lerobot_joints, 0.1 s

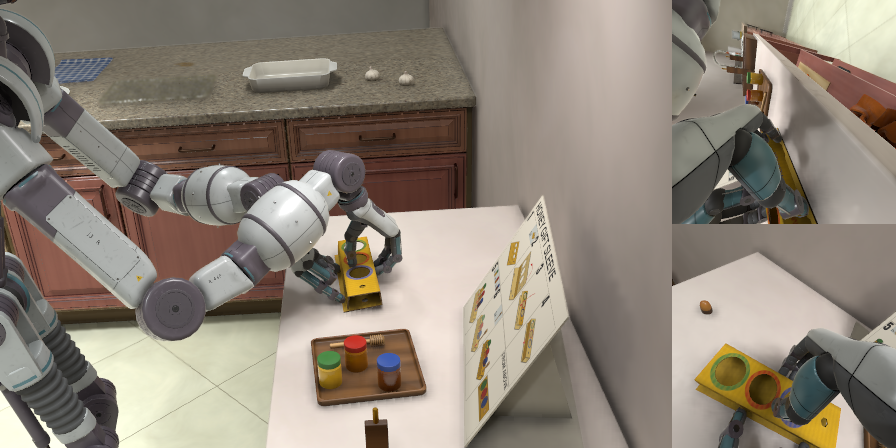R joints 44 21 -27 91 25 -93 36, 726 -155 911, -26 13 -96, 95 -14 -28, 38, tips 21 28 153, 30 87 154, 6 87 155. L joints 40 16 -52 99 35 -51 -64, 652 -164 882, 71 -10 -70, 19 98 5, 71, tips 26 5 153, 21 -119 155, 8 -55 92. Torso joints 556. Camera 331 -1685 1815, 19 87 -45, 97 -25 -7
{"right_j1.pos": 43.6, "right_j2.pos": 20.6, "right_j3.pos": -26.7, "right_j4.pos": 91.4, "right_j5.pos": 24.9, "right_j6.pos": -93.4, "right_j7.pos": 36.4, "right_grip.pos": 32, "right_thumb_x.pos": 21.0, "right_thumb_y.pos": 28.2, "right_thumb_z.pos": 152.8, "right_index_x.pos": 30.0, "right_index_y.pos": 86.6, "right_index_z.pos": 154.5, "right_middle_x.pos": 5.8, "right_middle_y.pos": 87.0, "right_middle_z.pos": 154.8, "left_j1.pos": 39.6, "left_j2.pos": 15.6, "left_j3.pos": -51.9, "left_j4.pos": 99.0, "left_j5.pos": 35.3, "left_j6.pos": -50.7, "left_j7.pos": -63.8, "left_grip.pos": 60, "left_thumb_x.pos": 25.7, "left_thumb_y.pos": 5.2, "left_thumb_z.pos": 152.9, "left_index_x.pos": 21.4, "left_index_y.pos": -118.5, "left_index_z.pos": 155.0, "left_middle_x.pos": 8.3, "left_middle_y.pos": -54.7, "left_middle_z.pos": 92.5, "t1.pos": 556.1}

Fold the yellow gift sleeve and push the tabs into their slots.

{"right_j1.pos": 43.1, "right_j2.pos": 20.6, "right_j3.pos": -26.8, "right_j4.pos": 91.5, "right_j5.pos": 24.9, "right_j6.pos": -92.9, "right_j7.pos": 36.5, "right_grip.pos": 20, "right_thumb_x.pos": 20.9, "right_thumb_y.pos": 28.8, "right_thumb_z.pos": 152.8, "right_index_x.pos": 29.8, "right_index_y.pos": 76.8, "right_index_z.pos": 152.5, "right_middle_x.pos": 6.0, "right_middle_y.pos": 77.4, "right_middle_z.pos": 152.3, "left_j1.pos": 42.5, "left_j2.pos": 16.5, "left_j3.pos": -53.4, "left_j4.pos": 95.8, "left_j5.pos": 42.2, "left_j6.pos": -49.4, "left_j7.pos": -69.6, "left_grip.pos": 46, "left_thumb_x.pos": 16.7, "left_thumb_y.pos": -1.8, "left_thumb_z.pos": 153.9, "left_index_x.pos": 26.0, "left_index_y.pos": -107.7, "left_index_z.pos": 157.0, "left_middle_x.pos": 8.5, "left_middle_y.pos": -54.1, "left_middle_z.pos": 92.4, "t1.pos": 554.9}
